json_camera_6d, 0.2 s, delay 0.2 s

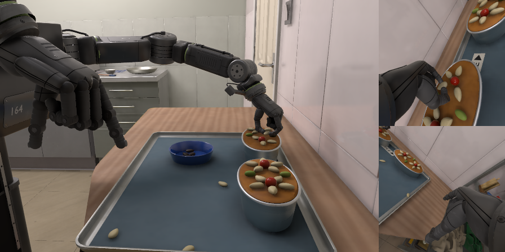R -126 16 340, 3 96 28, 100 -1 -7, 61, tips 12 -11 103, 13 89 104, 5 36 62, -8 33 55, -18 33 50. L 224 27 857, 2 96 28, -76 -17 63, 4, tips 15 -26 90, 15 -49 92, 5 -37 54, -8 -35 49, -18 -34 44. Base. Camera 1273, -2 -96 -28
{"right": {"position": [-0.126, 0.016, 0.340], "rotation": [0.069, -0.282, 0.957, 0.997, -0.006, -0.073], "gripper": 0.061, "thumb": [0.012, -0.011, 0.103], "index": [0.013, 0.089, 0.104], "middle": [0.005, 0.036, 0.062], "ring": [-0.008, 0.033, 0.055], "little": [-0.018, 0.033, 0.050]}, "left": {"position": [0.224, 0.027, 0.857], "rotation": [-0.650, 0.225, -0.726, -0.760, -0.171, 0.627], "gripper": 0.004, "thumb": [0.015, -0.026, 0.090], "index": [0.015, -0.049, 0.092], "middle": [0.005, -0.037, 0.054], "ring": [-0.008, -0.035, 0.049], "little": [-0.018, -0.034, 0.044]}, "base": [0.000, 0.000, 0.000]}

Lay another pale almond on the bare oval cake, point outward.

{"right": {"position": [-0.126, 0.016, 0.340], "rotation": [0.068, -0.282, 0.957, 0.997, -0.006, -0.073], "gripper": 0.061, "thumb": [0.012, -0.010, 0.104], "index": [0.013, 0.089, 0.104], "middle": [0.005, 0.036, 0.062], "ring": [-0.008, 0.033, 0.055], "little": [-0.018, 0.033, 0.049]}, "left": {"position": [0.224, 0.042, 0.860], "rotation": [-0.634, 0.228, -0.739, -0.773, -0.167, 0.612], "gripper": 0.006, "thumb": [0.015, -0.025, 0.091], "index": [0.015, -0.050, 0.092], "middle": [0.005, -0.037, 0.054], "ring": [-0.008, -0.035, 0.049], "little": [-0.018, -0.034, 0.044]}, "base": [0.000, 0.000, 0.000]}
